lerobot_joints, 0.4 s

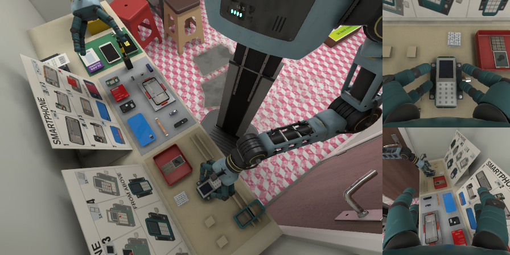R joints -42 35 64 119 115 -92 29, 303 -394 336, 49 70 -52, 80 -59 -5, 112, tips 19 -66 131, 19 66 131, -19 66 131, -19 -66 131. L joints -1 25 -38 106 6 -54 111, 445 87 50, 55 -25 -80, -41 -91 0, 49, tips 19 32 116, 19 -33 116, -19 -33 117, -19 33 116. Torso joints 828. Base. Camera 555 103 736, -35 -25 -90, -54 84 -3
{"right_j1.pos": -41.7, "right_j2.pos": 35.0, "right_j3.pos": 63.9, "right_j4.pos": 119.5, "right_j5.pos": 114.9, "right_j6.pos": -92.0, "right_j7.pos": 28.7, "right_grip.pos": 100, "right_thumb_x.pos": 18.6, "right_thumb_y.pos": -65.8, "right_thumb_z.pos": 131.2, "right_index_x.pos": 18.6, "right_index_y.pos": 65.7, "right_index_z.pos": 131.2, "right_middle_x.pos": -18.6, "right_middle_y.pos": 65.7, "right_middle_z.pos": 131.2, "right_ring_x.pos": -18.6, "right_ring_y.pos": -65.7, "right_ring_z.pos": 131.2, "left_j1.pos": -0.9, "left_j2.pos": 24.7, "left_j3.pos": -38.4, "left_j4.pos": 105.8, "left_j5.pos": 6.0, "left_j6.pos": -53.9, "left_j7.pos": 110.7, "left_grip.pos": 44, "left_thumb_x.pos": 18.6, "left_thumb_y.pos": 32.4, "left_thumb_z.pos": 116.1, "left_index_x.pos": 18.6, "left_index_y.pos": -32.7, "left_index_z.pos": 116.2, "left_middle_x.pos": -18.6, "left_middle_y.pos": -32.8, "left_middle_z.pos": 116.6, "left_ring_x.pos": -18.6, "left_ring_y.pos": 32.6, "left_ring_z.pos": 116.4, "t1.pos": 828.0, "forward.pos": 0.0, "left.pos": 0.0, "turn_left.pos": 0.0}

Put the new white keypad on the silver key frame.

{"right_j1.pos": -41.6, "right_j2.pos": 35.1, "right_j3.pos": 63.8, "right_j4.pos": 119.4, "right_j5.pos": 114.9, "right_j6.pos": -92.0, "right_j7.pos": 28.7, "right_grip.pos": 100, "right_thumb_x.pos": 18.6, "right_thumb_y.pos": -65.8, "right_thumb_z.pos": 131.2, "right_index_x.pos": 18.6, "right_index_y.pos": 65.7, "right_index_z.pos": 131.2, "right_middle_x.pos": -18.6, "right_middle_y.pos": 65.7, "right_middle_z.pos": 131.2, "right_ring_x.pos": -18.6, "right_ring_y.pos": -65.7, "right_ring_z.pos": 131.2, "left_j1.pos": 10.1, "left_j2.pos": 16.2, "left_j3.pos": -40.0, "left_j4.pos": 94.8, "left_j5.pos": 9.0, "left_j6.pos": -55.8, "left_j7.pos": 106.6, "left_grip.pos": 32, "left_thumb_x.pos": 18.6, "left_thumb_y.pos": 26.1, "left_thumb_z.pos": 111.5, "left_index_x.pos": 18.6, "left_index_y.pos": -25.8, "left_index_z.pos": 110.5, "left_middle_x.pos": -18.6, "left_middle_y.pos": -26.1, "left_middle_z.pos": 110.9, "left_ring_x.pos": -18.6, "left_ring_y.pos": 26.0, "left_ring_z.pos": 110.7, "t1.pos": 828.0, "forward.pos": 0.1, "left.pos": 0.0, "turn_left.pos": 0.0}
